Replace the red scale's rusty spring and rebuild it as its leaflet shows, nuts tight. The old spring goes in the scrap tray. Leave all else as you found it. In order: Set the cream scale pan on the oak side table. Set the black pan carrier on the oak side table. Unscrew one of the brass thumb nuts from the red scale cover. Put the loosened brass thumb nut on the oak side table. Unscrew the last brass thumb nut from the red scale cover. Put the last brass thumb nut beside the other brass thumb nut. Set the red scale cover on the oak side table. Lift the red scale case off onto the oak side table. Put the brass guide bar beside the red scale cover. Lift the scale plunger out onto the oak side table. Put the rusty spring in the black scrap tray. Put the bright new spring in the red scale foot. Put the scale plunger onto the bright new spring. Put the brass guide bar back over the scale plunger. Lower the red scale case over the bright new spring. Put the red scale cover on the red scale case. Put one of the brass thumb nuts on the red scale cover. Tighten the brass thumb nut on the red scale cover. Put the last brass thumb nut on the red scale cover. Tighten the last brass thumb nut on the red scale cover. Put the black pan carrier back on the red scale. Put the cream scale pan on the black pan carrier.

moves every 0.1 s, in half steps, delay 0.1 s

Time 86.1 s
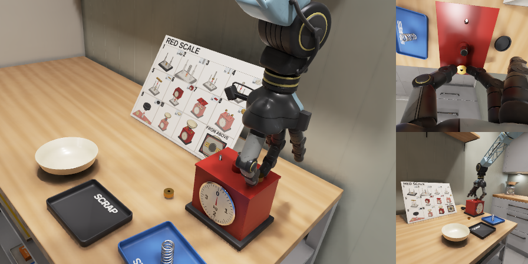C529 R539588379500600500560500580018t500478675i530610669m500519676r470611667e453456332

R500498500500408500500t500510497i500498501m500486495
R500498500500442500500t500503499i500500501m500495499r500501500
R500498500t500499500i500501500m500500499r500505497
Rm500500499
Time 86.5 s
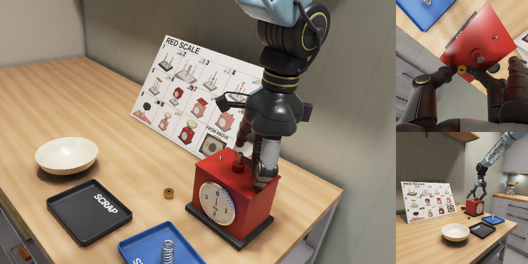C529 R539588379500600500503500600018t500478675i530608670m500519677r470605672e457457325

Rt500499500m500500499
Rt500499500m500501500r500501499
Rt500498500
R500500500500508500500
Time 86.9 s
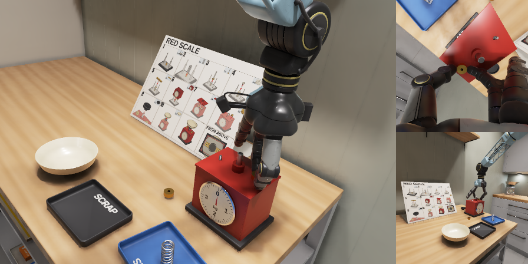C529 R539588379500600500503500600022t500476675i530609670m500521677r470609669e457457324

R500500500500540500500
R500500500500576500500
R500498500498596500500i500501499r500501499
R500498500498598500500i500503498m500501500r500503498
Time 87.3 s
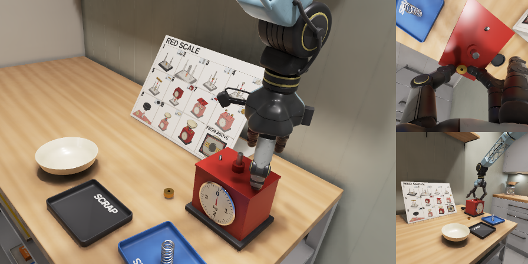C529 R539588379500600500538500593024t500474675i530609670m500522677r470609669e455457327

R500500500500598500500
R500500498500598500500r500502499
R500500498500598500500t500502500i500513489m500499501r500513490
R500500500498598500500t500504500m500498501r500513490
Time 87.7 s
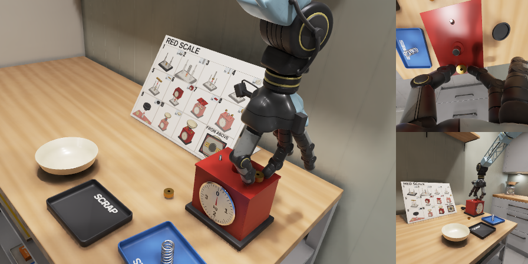C529 R539588378500600500589500546025t500474675i530612667m500522677r470612667e452456335

R500500500498586500500t500501500
R500500500500550500500m500499500r500504497
R500500498500504498500t500504499i500503497m500494498r500498502
R500500500500452500500t500509497i500499501m500487495r500494505
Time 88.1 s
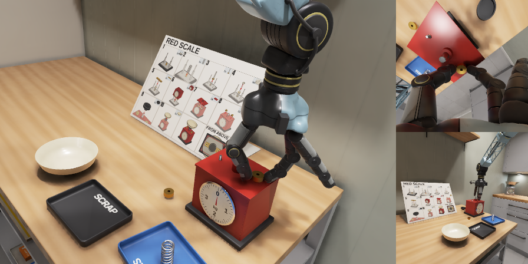C529 R539588378500600500600500499022t500475676i530620661m500521678r470625657e449457341

R500498502500416500500t500513495i500495504m500481492r500491508e518498464
R500498500500400500500i500493505r500491507
R498498500502398500500t500514496i500493505m500482493r500492506
R498498500502400500500i500493505r500492506
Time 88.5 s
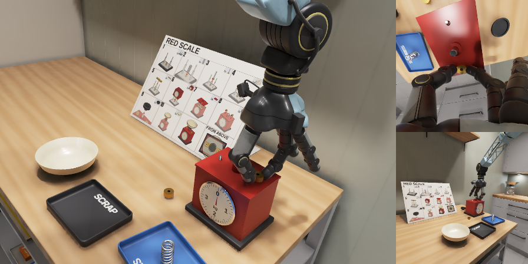C529 R539588379500600500584500554018t500477675i530614666m500518677r470615665e451456336

R498498500500400500500t500513496i500492505r500492505
R500498500500400500500m500481492r500493505
R498500500500400502500
R498498500500424502500t500506498i500501500m500490497r500501500
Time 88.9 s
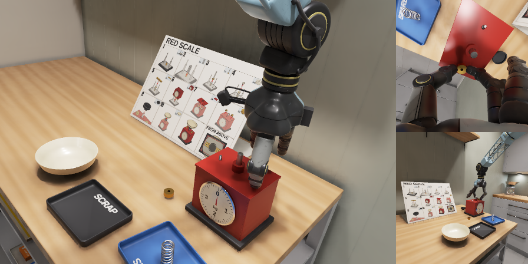C529 R539588379500600500528500596018t500478675i530605671m500519677r470607671e455456328

R500498500500462500500t500501500i500504498m500499500r500503498
Rt500499500m500501500
R498500500
R500500500500524500500t500499499i500502498m500500499
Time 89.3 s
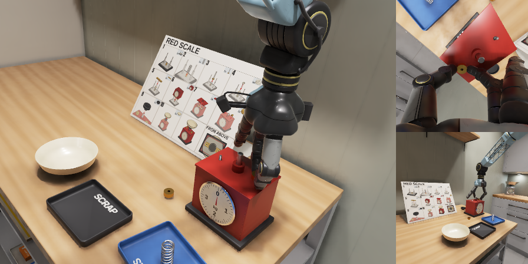C529 R539588379500600500502500600021t500476676i530608671m500521678r470608670e457457325

R500500500500562500500t500499500m500501500
R500500500500590500500t500497500i500504497m500502500
R500500500500598500500m500502500
R500500500500598500500
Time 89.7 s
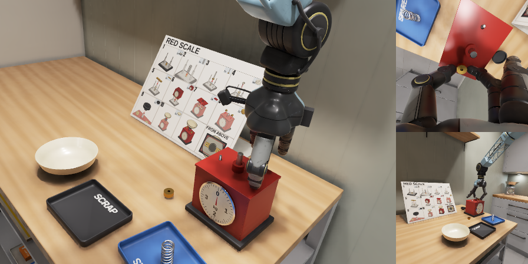C529 R539588379500600500546500589024t500475676i530605672m500522677r470608670e455457329

R500498500498598500500r500502498
R500500500498598500500t500501500i500519485m500500501r500516487
R500500498500598500500t500504500m500497501e485500530
R500500498500598498500i500516487
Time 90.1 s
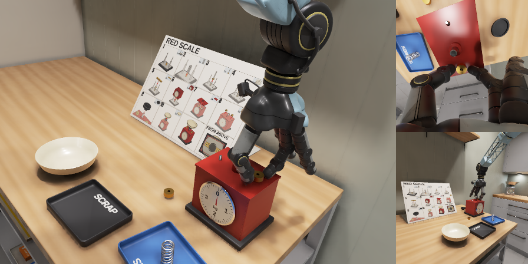C529 R539588379500600500596500529025t500474676i530617664m500523678r470616665e450456338

R500498498500570500500t500500501m500499500
Rt500503499i500503497m500495498r500504496
R502500500500476500500t500508497i500499501m500487495r500499500
R500500500500430500500t500516494i500495504m500478491r500496503
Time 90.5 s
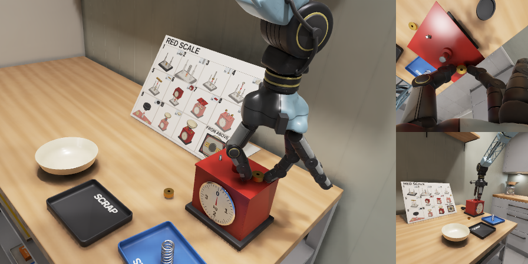C529 R539588378500600500600500500021t500475676i530620661m500520678r470620661e449457341

R500500500500404500500i500493505r500494505
R500498500500398500500i500492506r500495504
R500498500500400500500i500492506r500497502
R498498500502400500500i500492505r500497502
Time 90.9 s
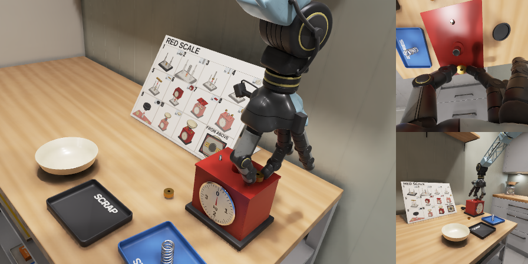C529 R539588379500600500579500561018t500477675i530613667m500518677r470612668e452456335

R498498500502400500500i500495504
R498498500500400500500i500498501r500497502
R498500500500408500500t500510496i500499501m500485494r500498501e522506462
R500498500500442502500t500503499i500499500m500495498r500499500
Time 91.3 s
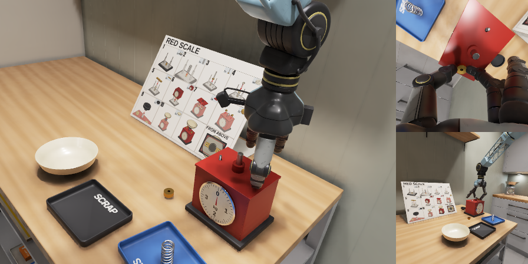C529 R539588379500600500519500598018t500478675i530607671m500518677r470608670e455456328

Rt500499500i500500499m500501500r500502499
Ri500501499
R498500500500510500500t500499500i500502499
R500500498500542500500t500499500m500501500
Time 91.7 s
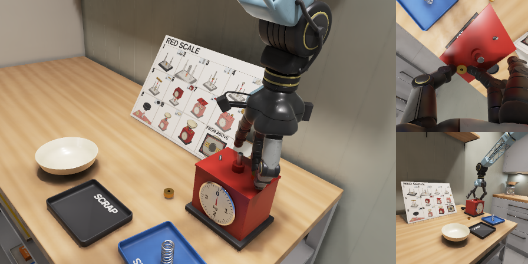C529 R539588379500600500503500600021t500476676i530607670m500521678r470610669e457457324

R500500500500576500500t500497500m500502500
R500500500500596498500t500498500
R500500500498600498500
R500500500498598500500i500504498m500501500r500504497
